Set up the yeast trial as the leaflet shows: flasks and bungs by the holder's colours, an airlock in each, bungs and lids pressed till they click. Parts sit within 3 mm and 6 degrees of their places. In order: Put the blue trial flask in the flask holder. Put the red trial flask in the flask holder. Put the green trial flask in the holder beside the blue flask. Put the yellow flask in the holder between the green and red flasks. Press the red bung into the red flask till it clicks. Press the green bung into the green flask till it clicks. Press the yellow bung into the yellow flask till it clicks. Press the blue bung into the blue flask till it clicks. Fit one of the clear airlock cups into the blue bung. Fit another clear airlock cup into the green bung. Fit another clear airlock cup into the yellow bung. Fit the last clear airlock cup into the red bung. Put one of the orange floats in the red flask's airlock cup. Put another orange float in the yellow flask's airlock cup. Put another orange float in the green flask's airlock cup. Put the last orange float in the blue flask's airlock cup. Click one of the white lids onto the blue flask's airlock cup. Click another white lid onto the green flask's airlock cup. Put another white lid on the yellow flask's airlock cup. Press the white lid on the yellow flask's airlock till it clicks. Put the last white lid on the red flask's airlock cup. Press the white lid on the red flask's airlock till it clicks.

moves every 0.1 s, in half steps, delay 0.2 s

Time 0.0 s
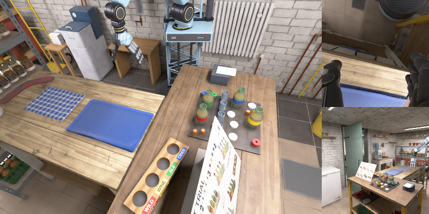C548 R434649488500600500599500483152t500408676i530590678m500590678r470590678e493512562

hold
R500496500
R500486500e500486500
R500472500e500470500
R500458500e500458500
R500448500e503454503
R500444500e505454504
R500450500e502456501
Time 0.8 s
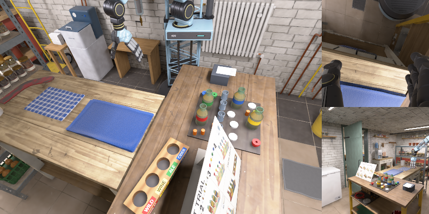C548 R434642488500600500599500483152t500408676i530590678m500590678r470590678e493505563

R500458500e498458499
R500460500e498458499
R500458500e500458500
R500458500e500458500
R500460500e498458499
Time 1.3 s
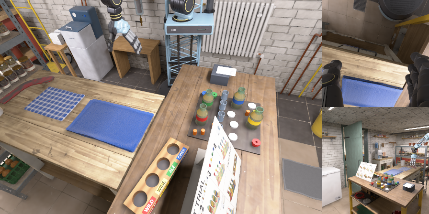C548 R434630488500600500599500483152t500408676i530590678m500590678r470590678e494494563

R500458500e500456500
R500454500e500456500
R500456500e500456500
R502462501e498458499
R500474500e494462495
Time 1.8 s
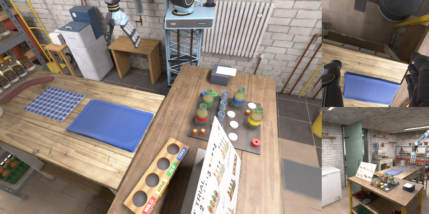C548 R434618488499600500599500483152t500408676i530590678m500590678r470590678e493482563

R500486500
hold
hold
hold
hold
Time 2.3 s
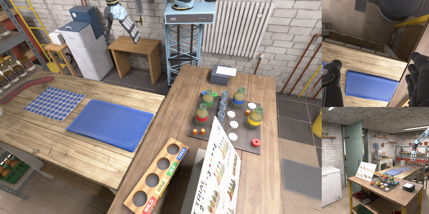C548 R434614488500600500599500483152t500408676i530590678m500590678r470590678e493478562

hold
Ri500504498r500504498
Ri500515493r500515493
Ri500524487r500524487
Ri500528483r500528483
Ri500522484r500522484
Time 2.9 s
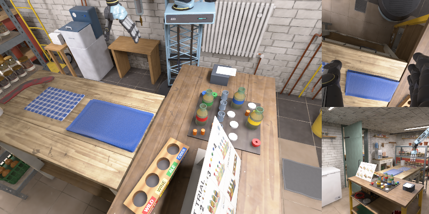C548 R434614488500600500599500483152t500408676i530603672m500590678r470603672e493477562

Ri500512490r500512490
hold
Ri500505496r500505496
R501500498t500501500i500504496m500499500r500504496
R515500495500502500500t500504500m500496500
R535500488499504502500t500508500i500503497m500492500r500503497
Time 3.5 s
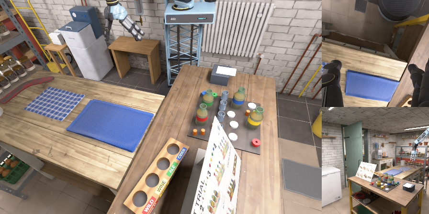C548 R434614488500600500599500483152t500408676i530622660m500590678r470622660e493477562

R562498477497506500500t500510500m500490500
R586498471497508500500t500511500m500490500
R601500463496508502500t500509499m500490499
R608502461494510500500t500508499m500490499
R609500459494510500500t500506499m500490499
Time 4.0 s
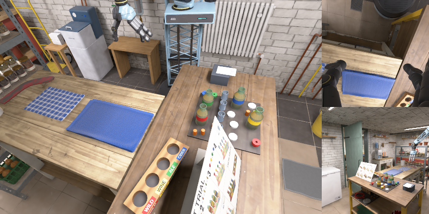C548 R451614482498600497597501478131t500421676i530620661m500576679r470620661e500475563

R608500461494510500500t500506500m500490500
R608500461494510500500t500507500m500489500
R609500459494510500500t500508500m500488500
R609500459496510502500t500509500m500488500
R609500459496510502500t500509500m500488500
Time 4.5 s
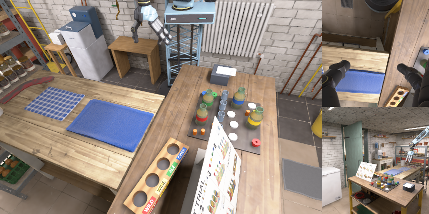C548 R479614471497600493595501468106t500430676i530621661m500559678r470621661e511473562

R609500459494510500500t500509500m500488500
R608500461494510500500t500509500m500488500
R608500461494510500500t500509500m500488500
R609500459494510500500t500509500m500495500
R609500459496510502500t500509500m500495500
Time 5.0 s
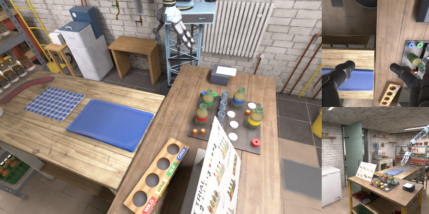C548 R507614461494599489591501459076t500442676i530621661m500542678r470621661e519473559

R609500459496510502500t500510500m500496500
R609502459496510502500t500511500
R609500459493510502500t500512500
R608500461493510502500t500502500m500497500
R609500459496510502500t500506499i500502498m500488498r500502498
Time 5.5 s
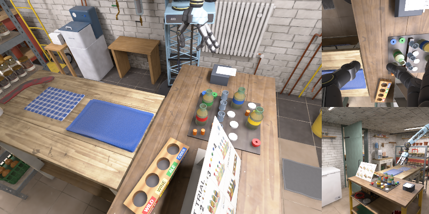C548 R536614450491599486587501450057t500456676i530621661m500536678r470621661e528475551

R609500459496510502500t500502500i500504496m500500501r500504496
R609502459495510503500t500502500m500501500
R611500461495510503500t500503500m500506501
R609500459495510503500
R609502459496510502500
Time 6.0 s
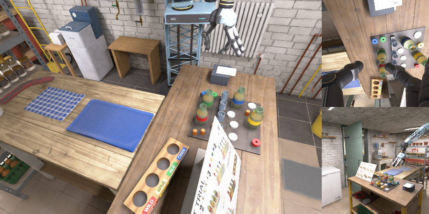C548 R565614440487598483581501442051t500460676i530620661m500534678r470620661e541481541

R609500459496510502500
R609500459495510503500
R609500459495510503500
R605502461495510503500
R598500463495510503500
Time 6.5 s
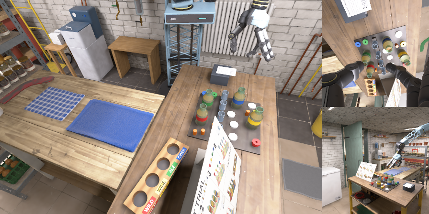C548 R593614430482597482575501434050t500462676i530620661m500535678r470620661e556490530

R579500470496506502500
R555500479496504502500
R528500489497502500500
hold
hold
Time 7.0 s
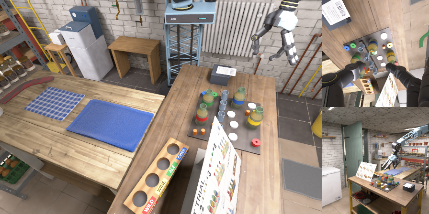C548 R611615423479596480571501429050t500462676i530620661m500535678r470620661e568498524

hold
hold
hold
B500500498
B500500493
B499500486
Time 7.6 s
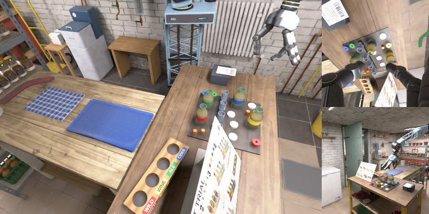C548 R611615423480596480571500430050t500462676i530620661m500535678r470620661e568498524

B499500480
R496500499 B498500474
B498500468
B498500462
B498500456
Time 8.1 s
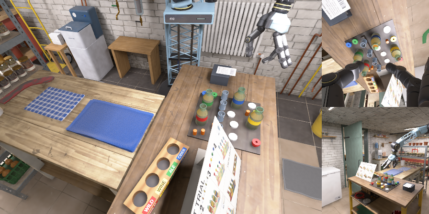C548 R596615418478596482565500424050t500462676i530620661m500535678r470620661e561498522

R497500500 B497500451
B497500446
B497500442
B497500437
R497500500 B496500433
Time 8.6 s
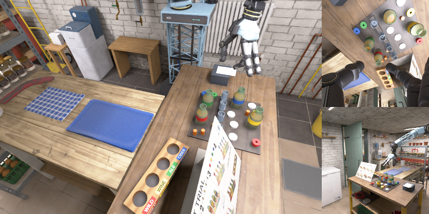C548 R560615411475596486551500414050t500462676i530620661m500535678r470620661e544498520

B496500429
B496500425
B496500422
B495500420
R499498502 B495500419
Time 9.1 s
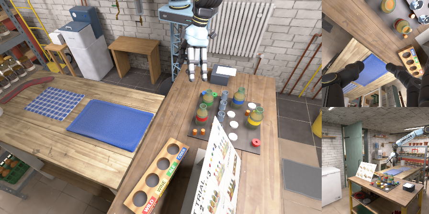C548 R507615413472596493527500404050t500462676i530620661m500535678r470620661e520498522

B495500417
B496500416
B495500415
B495500415
B495500415
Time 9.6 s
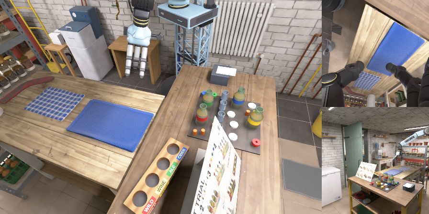C548 R450615432472596501497500400050t500462676i530620661m500535678r470620661e494498533

B496500416
B495500417
B495500419
B495500421
B496500424
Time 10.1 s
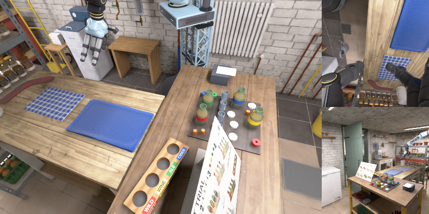C548 R400615467473596510468500405050t500462676i530620661m500535678r470620661e473498550

B496500427
B496500430
B496500434
R501500498 B496500439
R501500498 B497500444
